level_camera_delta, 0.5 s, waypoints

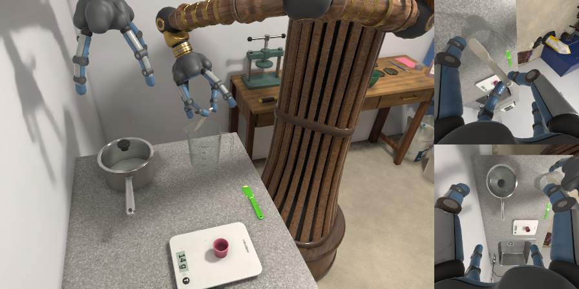R -252 357 747, 0 100 0, 87 0 -50, 195, tips 0 -110 179, 109 0 179, 0 109 179, -109 0 179. L -23 544 859, 41 83 -39, 71 -1 71, 14, tips 0 17 179, 115 0 177, 0 -17 179, -115 0 177. Camera 783, 0 62 78, 100 0 0

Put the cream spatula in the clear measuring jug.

R501500500500500500500 L487559513500500501486t500494496i501500500m500510495r499500500
